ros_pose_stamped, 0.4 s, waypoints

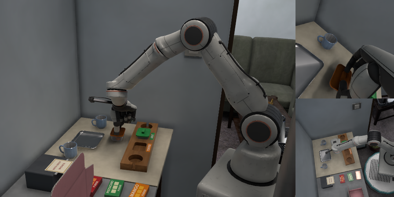R 695 -53 44, -2 0 -100, 46 -89 -1, 14, tips 24 40 154, 25 89 156, 9 62 93, -14 58 83, -30 58 75. Base. Camera -96 914 708, 51 -78 -37, -83 -56 4
pose: {position: {x: 0.6950, y: -0.0529, z: 0.0444}, orientation: {x: -0.971, y: -0.239, z: 0.008, w: 0.002}}
gripper: {position: 0.0143}
thumb: {thumb_x: 0.0240, thumb_y: 0.0402, thumb_z: 0.1543}
index: {index_x: 0.0247, index_y: 0.0894, index_z: 0.1562}
middle: {middle_x: 0.0093, middle_y: 0.0621, middle_z: 0.0933}
ring: {ring_x: -0.0141, ring_y: 0.0578, ring_z: 0.0832}
little: {little_x: -0.0305, little_y: 0.0578, little_z: 0.0753}
base: {forward: 0.0000, left: 0.0000, turn_left: 0.000}

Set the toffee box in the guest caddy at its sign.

pose: {position: {x: 0.6546, y: -0.0440, z: 0.0899}, orientation: {x: -0.973, y: -0.232, z: 0.006, w: 0.002}}
gripper: {position: 0.0001}
thumb: {thumb_x: 0.0248, thumb_y: 0.0477, thumb_z: 0.1519}
index: {index_x: 0.0258, index_y: 0.0811, index_z: 0.1541}
middle: {middle_x: 0.0093, middle_y: 0.0631, middle_z: 0.0890}
ring: {ring_x: -0.0143, ring_y: 0.0601, ring_z: 0.0800}
little: {little_x: -0.0306, little_y: 0.0592, little_z: 0.0724}
base: {forward: 0.0001, left: 0.0000, turn_left: 0.000}
